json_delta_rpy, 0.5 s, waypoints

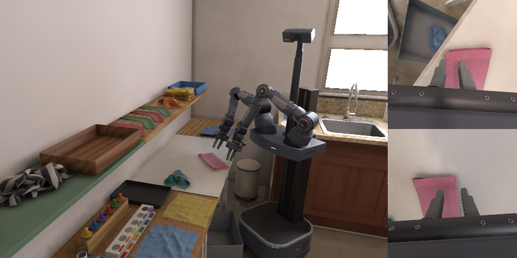R 319 -393 806, 39 -13 -91, -90 18 -40, 30. L 360 -171 804, 41 2 -91, 90 -19 40, 21. Base. Camera 1532 1277 1670, -49 -81 -33, -86 51 1

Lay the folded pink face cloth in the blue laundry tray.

{"right": {"position": {"x": -6.3, "y": 1.6, "z": 12.2}, "rotation": {"roll": 0.0, "pitch": -0.2, "yaw": 0.0}}, "left": {"position": {"x": -6.1, "y": 1.8, "z": 12.5}, "rotation": {"roll": 0.4, "pitch": 0.4, "yaw": 0.0}, "grip": 0.28}, "base": {"forward": 0.0, "left": -0.1, "turn_left": 0.0}}
